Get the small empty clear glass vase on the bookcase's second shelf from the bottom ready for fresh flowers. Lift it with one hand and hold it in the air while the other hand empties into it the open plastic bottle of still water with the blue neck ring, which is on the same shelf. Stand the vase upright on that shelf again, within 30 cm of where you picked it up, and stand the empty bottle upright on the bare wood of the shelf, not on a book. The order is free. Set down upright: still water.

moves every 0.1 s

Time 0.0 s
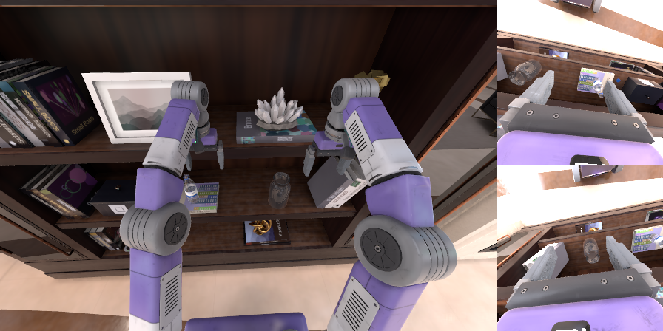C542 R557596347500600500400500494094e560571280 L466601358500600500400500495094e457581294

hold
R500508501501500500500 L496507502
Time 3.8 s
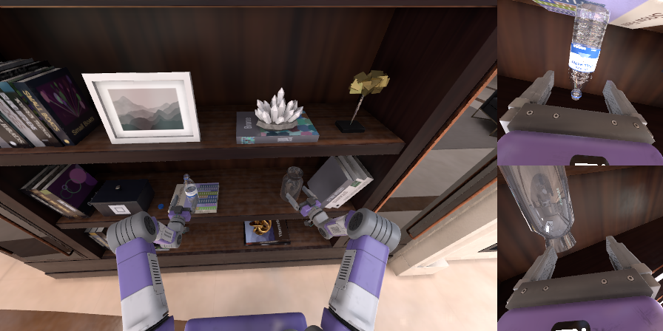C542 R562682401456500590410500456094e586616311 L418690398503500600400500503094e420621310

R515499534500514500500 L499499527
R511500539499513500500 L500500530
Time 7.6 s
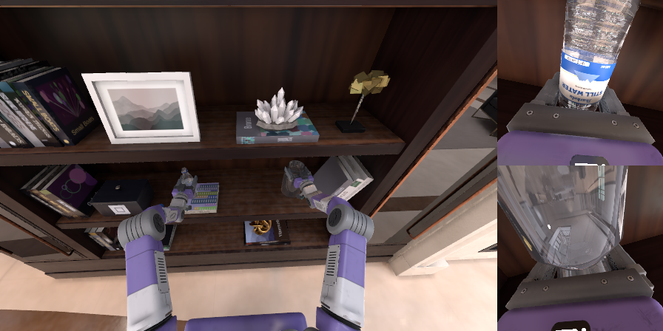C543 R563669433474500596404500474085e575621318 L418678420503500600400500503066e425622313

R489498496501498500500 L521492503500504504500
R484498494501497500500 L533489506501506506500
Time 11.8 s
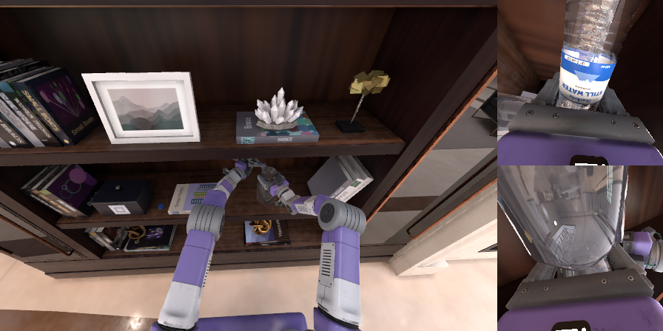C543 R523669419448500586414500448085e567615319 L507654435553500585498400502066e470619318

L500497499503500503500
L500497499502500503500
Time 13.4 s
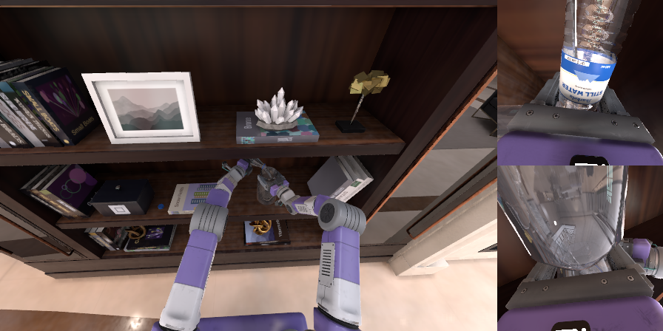C543 R523669419448500586414500448085e567615319 L508650434553500585518402489066e473617317

L501497499502500503500e506500498
L502497499502500504500e506499498
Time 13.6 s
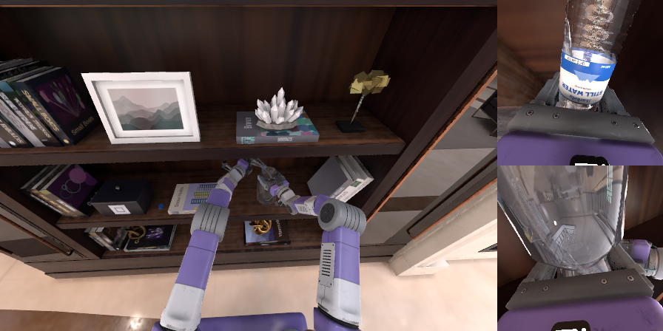C543 R523669419448500586414500448085e567615319 L508650434553500585521403487066e474617317

L502497498502500504500
L501497498502500503500
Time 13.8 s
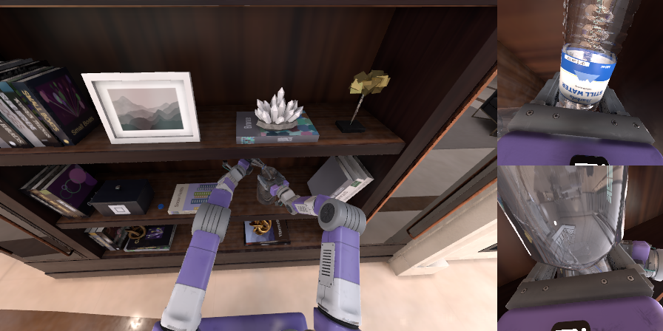C543 R523669419448500586414500448085e567615319 L508649434553500585524404485066e475616316

L501497498503500503500
L501498498503500503500
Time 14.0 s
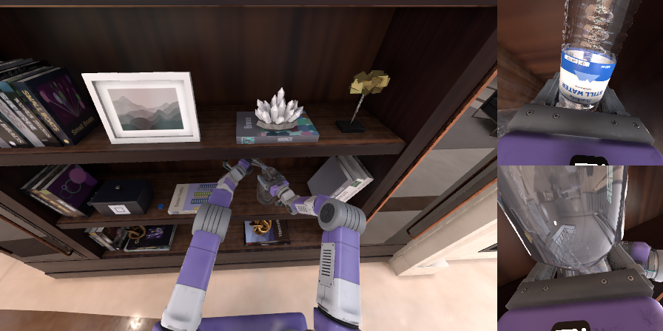C543 R523669419448500586414500448085e567615319 L509649433553500585526405483066e475616316

L502498498502500504500
L502497498502500504500
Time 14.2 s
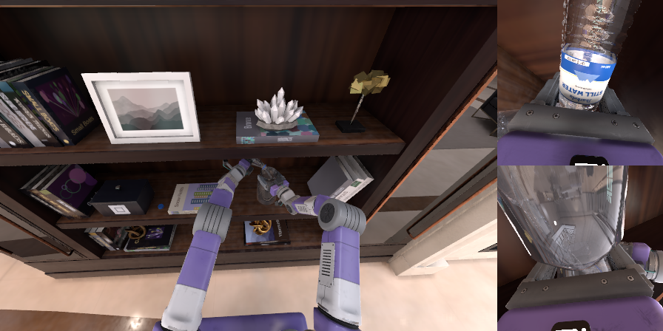C543 R523669419448500586414500448085e567615319 L509649433553500585528406482066e476616316

L502497498502500504500
L501497498502500503500
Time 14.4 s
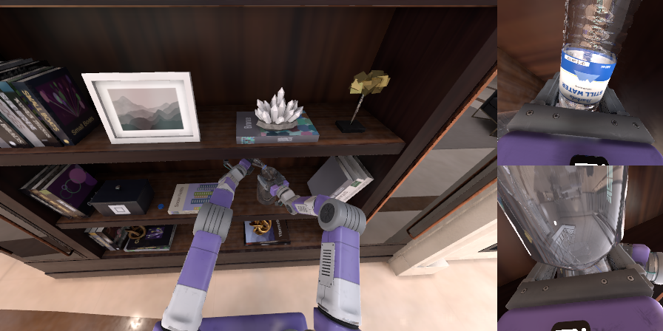C543 R523669419448500586414500448085e567615319 L510648433553500585532407481066e476615316

L501497498502500503500
L502497498502500503500
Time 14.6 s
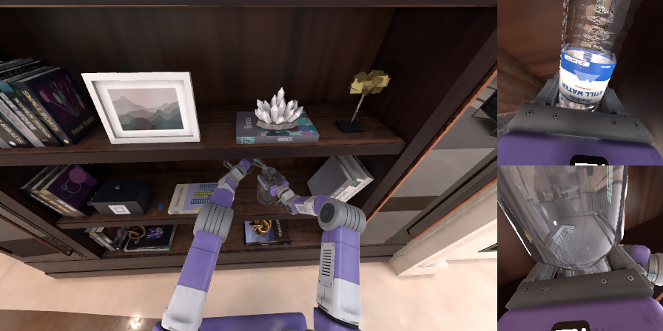C543 R523669419448500586414500448085e567615319 L510647433553500585534408479066e477615315

L502498498502500503500
L501498499502500503500
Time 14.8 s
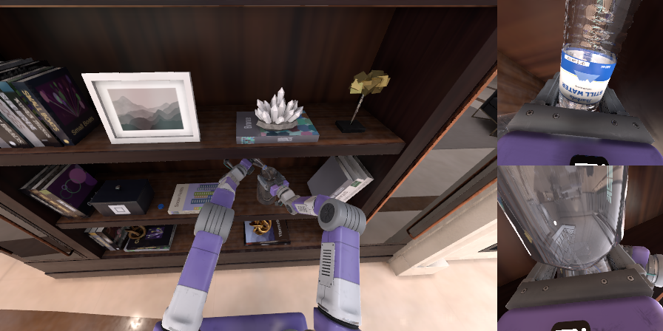C543 R523669419448500586414500448085e567615319 L510647433553500585536409478066e477614315

L501499499
L501499499501500501500
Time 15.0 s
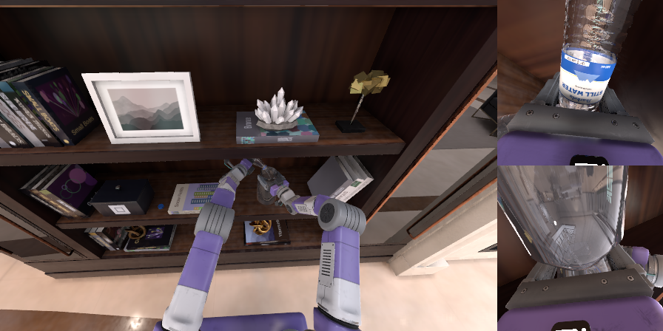C543 R523669419448500586414500448085e567615319 L510647433553500585537410477066e478614315

hold
hold
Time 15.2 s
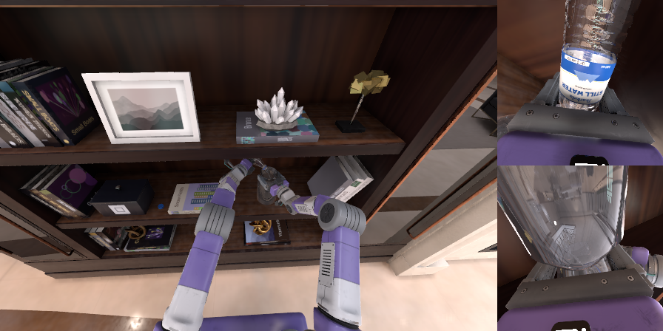C543 R523669419448500586414500448085e567615319 L511647432553500585537410477066e478614315

hold
hold
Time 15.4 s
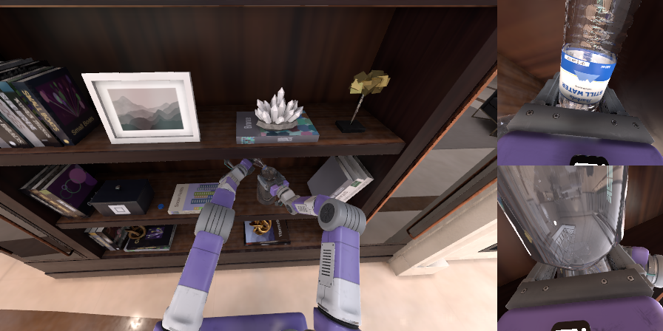C543 R523669419448500586414500448085e567615319 L511647432553500585537410477066e478614315

hold
hold
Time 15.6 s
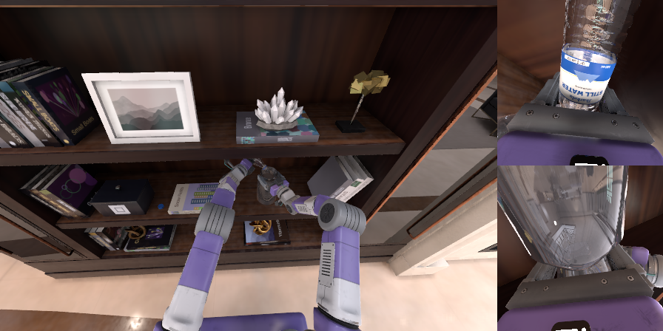C543 R523669419448500586414500448085e567615319 L511647432553500585537410477066e478614315

hold
hold
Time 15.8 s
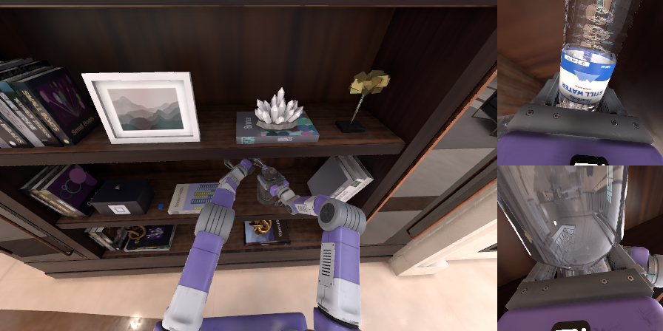C543 R523669419448500586414500448085e567615319 L511647432553500585537410477066e478614315

hold
hold
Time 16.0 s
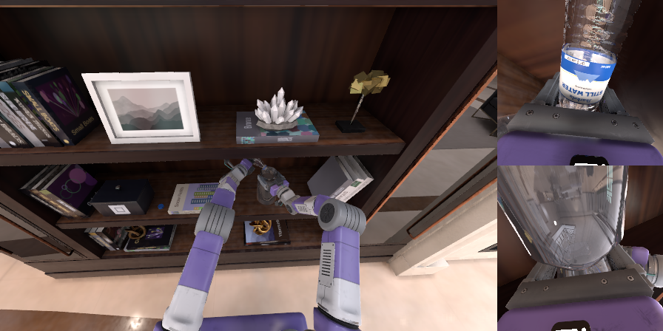C543 R523669419448500586414500448085e567615319 L511647432553500585537410477066e478614315

hold
hold
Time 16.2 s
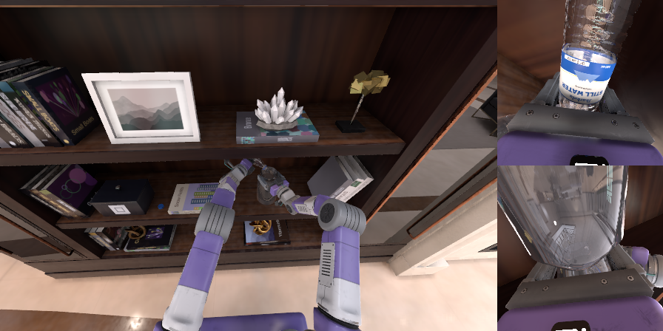C543 R523669419448500586414500448085e567615319 L511647432553500585537410477066e478614315

hold
hold
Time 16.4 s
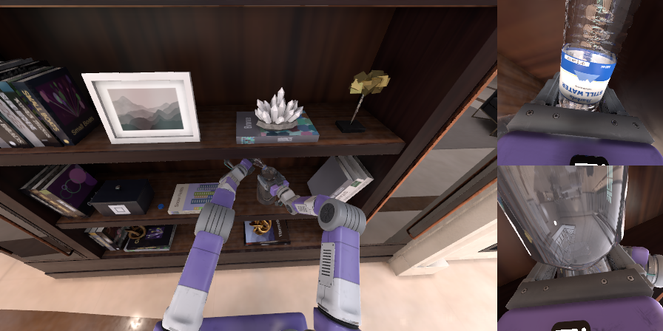C543 R523669419448500586414500448085e567615319 L511647432553500585537410477066e478614315

hold
hold
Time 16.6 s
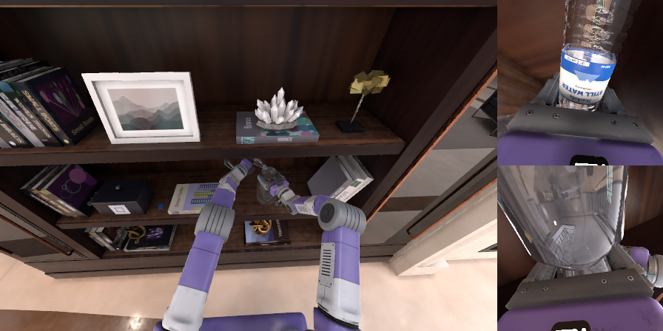C543 R523669419448500586414500448085e567615319 L511647432553500585537410477066e478614315

hold
hold
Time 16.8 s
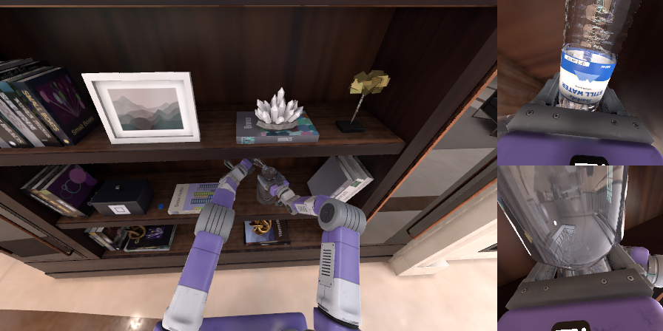C543 R523669419448500586414500448085e567615319 L511647432553500585537410477066e478614315

hold
hold
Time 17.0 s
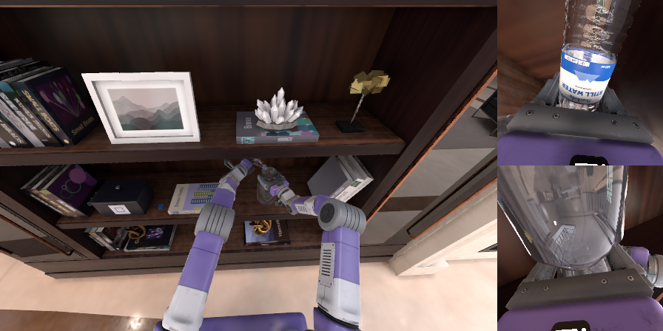C543 R523669419448500586414500448085e567615319 L511647432553500585537410477066e478614315

hold
hold
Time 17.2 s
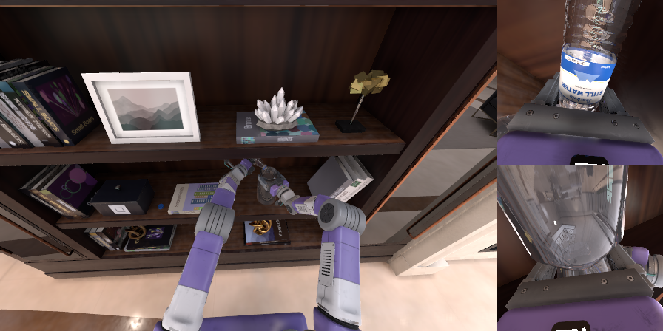C543 R523669419448500586414500448085e567615319 L511647432553500585537410477066e478614315

hold
hold
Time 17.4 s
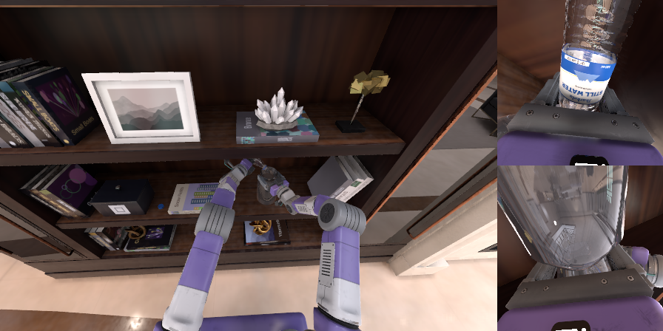C543 R523669419448500586414500448085e567615319 L511647432553500585537410477066e478614315

hold
hold
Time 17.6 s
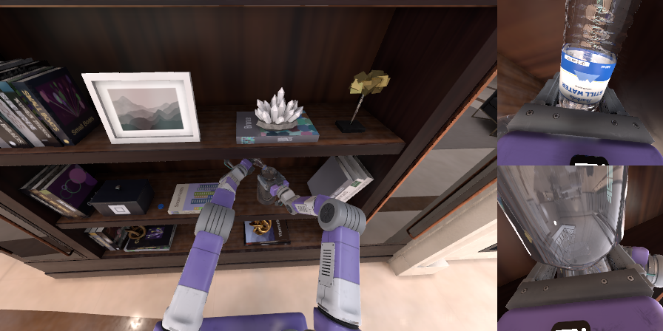C543 R523669419448500586414500448085e567615319 L511647432553500585537410477066e478614315

hold
hold
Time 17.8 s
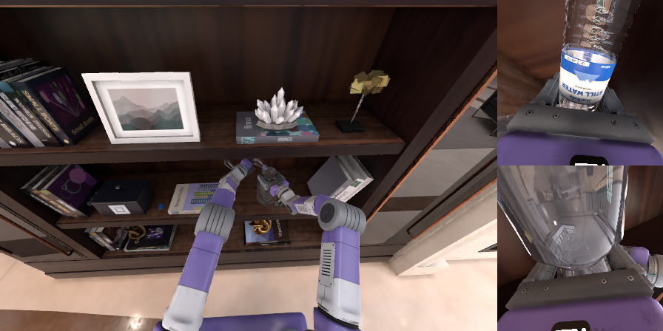C543 R523669419448500586414500448085e567615319 L511647432553500585537410477066e478614315

hold
hold
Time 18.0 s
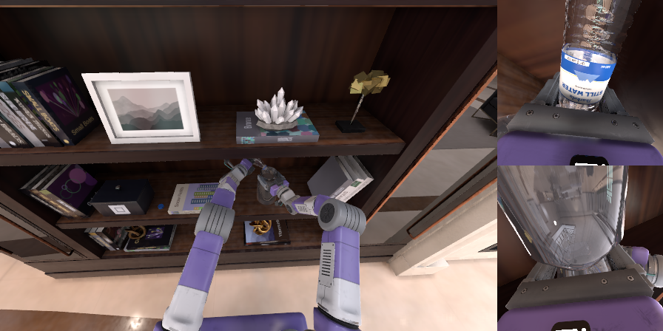C543 R523669419448500586414500448085e567615319 L511647432553500585537410477066e478614315

hold
hold
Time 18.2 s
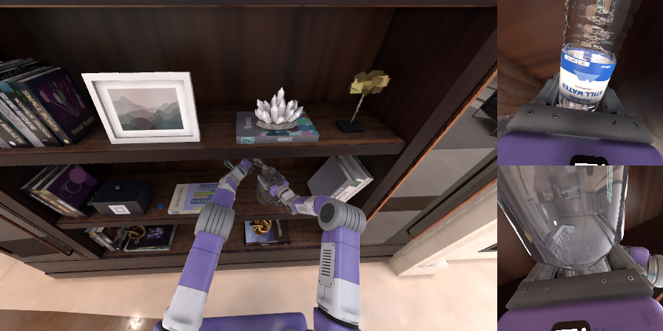C543 R523669419448500586414500448085e567615319 L511647432553500585537410477066e478614315

hold
hold
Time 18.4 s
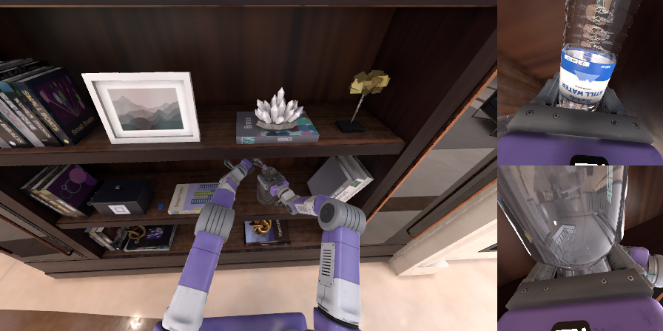C543 R523669419448500586414500448085e567615319 L511647432553500585537410477066e478614315

hold
hold
